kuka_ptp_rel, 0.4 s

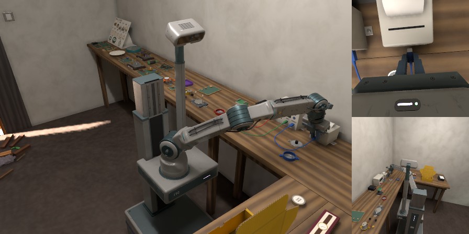R joints -26 52 56 56 -35 70 -19, 468 564 43, 1 34 -94, 100 -3 0, 15. Torso joints 313. Base. Camera 973 -597 802, -72 49 -50, 58 82 -3

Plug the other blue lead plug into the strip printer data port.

PTP_REL {A1 -0.17, A2 0.03, A3 -0.02, A4 -0.41, A5 0.01, A6 0.30, A7 -0.08}
GRIP(0.0)
